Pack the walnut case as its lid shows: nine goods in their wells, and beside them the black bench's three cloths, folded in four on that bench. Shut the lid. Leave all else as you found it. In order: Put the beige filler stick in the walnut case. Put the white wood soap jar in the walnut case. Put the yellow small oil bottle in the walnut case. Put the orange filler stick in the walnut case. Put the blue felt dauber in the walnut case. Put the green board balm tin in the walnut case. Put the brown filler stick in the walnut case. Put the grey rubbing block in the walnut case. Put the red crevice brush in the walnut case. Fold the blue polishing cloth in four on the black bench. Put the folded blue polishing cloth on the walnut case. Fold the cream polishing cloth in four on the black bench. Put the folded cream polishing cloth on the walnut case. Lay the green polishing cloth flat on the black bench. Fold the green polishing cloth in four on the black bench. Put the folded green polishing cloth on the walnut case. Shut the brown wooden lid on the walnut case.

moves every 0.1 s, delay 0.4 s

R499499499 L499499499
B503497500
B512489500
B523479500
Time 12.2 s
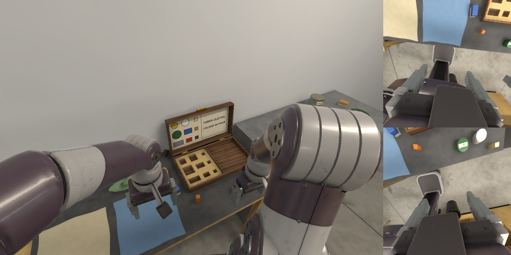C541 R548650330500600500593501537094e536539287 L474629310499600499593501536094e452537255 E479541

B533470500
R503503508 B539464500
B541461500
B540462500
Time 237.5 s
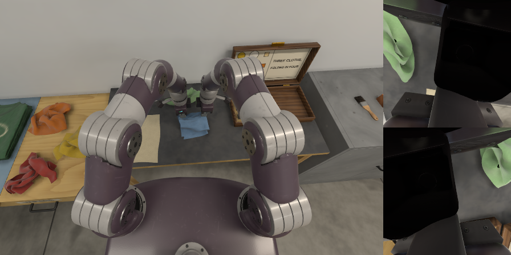C560 R515689376494600505492495600003e531577328 L489688374506600505508504400002e473577326 E500560

R513473512505500500500 L514473513505500500500
R515474515505500500500 L515474515506500500500
R517474517506500500500 L516474516506500500500
R517474516506500500500 L516474516506500500500
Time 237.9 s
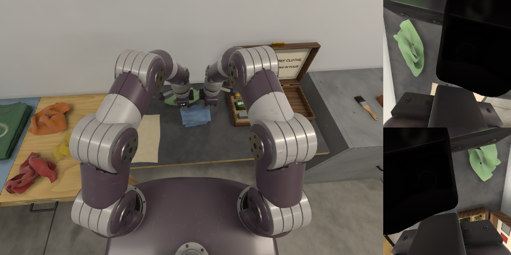C560 R519676379493599509491490599003e534568324 L492674376506599510508510401002e473569322 E500560

R516475515505500501500 L516476515505500501500
R513479513505500500500 L513479513505500501500
R510483511504500500500 L510483510504500500500
R505490505 L505491505
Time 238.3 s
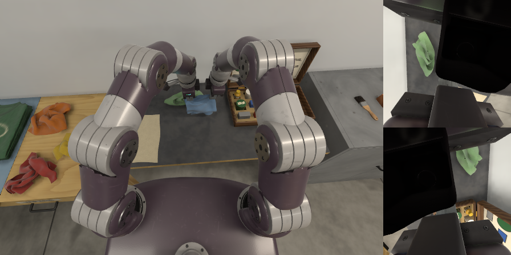C560 R524666385492598516491483598003e537564322 L498665382506598517509517402002e475566320 E500560

R501496501501501500500 L501497501501500500500
R500499499
hold
hold
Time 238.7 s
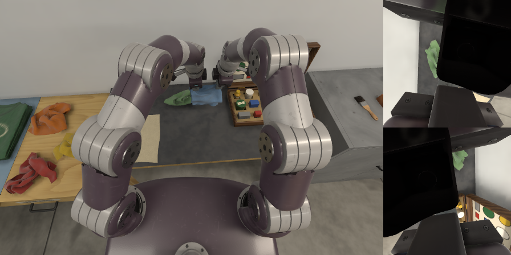C560 R530656391491597523491476597003e541560320 L504655389505597524508523403002e478565319 E500560

hold
hold
hold
hold
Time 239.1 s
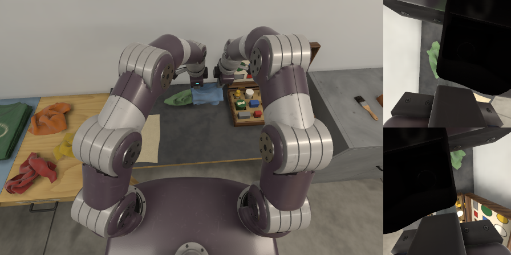C560 R531656391492597524492476597003e541560320 L505655389505597524508524403002e478565319 E500560

hold
hold
hold
hold
